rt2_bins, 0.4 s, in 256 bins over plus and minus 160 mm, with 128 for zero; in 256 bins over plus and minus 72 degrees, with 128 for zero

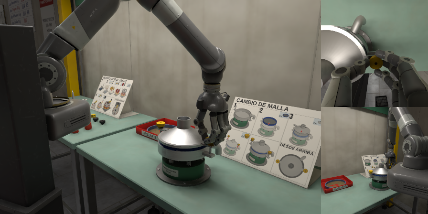R 346 -471 193, 1 0 -100, -49 -87 -1, 31, tips 0 -24 175, 30 11 174, 0 30 178, -30 11 174. Base. Camera -536 -652 542, 89 38 -25, 39 -92 -2

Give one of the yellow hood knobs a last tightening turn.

0 128 127 128 128 128 69 227 128 128 128 128 127 128 128 127 128 128 128 128 128 128 128
